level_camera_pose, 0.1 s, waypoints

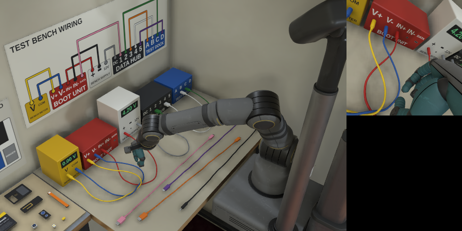R -101 912 931, -1 98 -18, -39 16 91, 4, tips 15 27 90, 15 51 91, 6 36 62. Base. Camera 995, 1 61 80, 100 -2 0
R475728483499598482461516591004t500500500i500500500m500500500 B500500500

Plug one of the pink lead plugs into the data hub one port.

R471734456507599487423514562004t500499500 B500499500
